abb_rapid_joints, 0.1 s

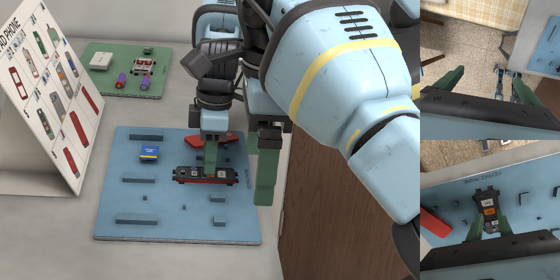R joints 131 39 -106 124 -90 78 -97, 417 -145 839, 1 0 -100, -1 100 0, 30. L joints 145 63 -77 119 118 -113 63, 382 301 1076, 0 0 -100, 0 -100 0, 110. Torso joints 341. Base. Camera 479 1017 1467, -5 -89 -45, -100 2 6
T_ROB_R: MoveAbsJ [131.3,39.3,-105.8,123.5,-89.7,77.7,-97.4], vmax, fine, tool0;
T_ROB_R: g_MoveTo 30.0;
T_ROB_L: MoveAbsJ [145.3,63.2,-77.0,119.4,118.0,-113.2,63.2], vmax, fine, tool0;
T_ROB_L: g_MoveTo 110.0;
Set_torso [341.0];
Set_base [0.0,0.0,0.0];

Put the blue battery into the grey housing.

T_ROB_R: MoveAbsJ [131.8,39.7,-105.3,122.6,-88.3,78.4,-95.0], vmax, fine, tool0;
T_ROB_R: g_MoveTo 48.0;
Set_base [-0.1,-0.1,0.0];
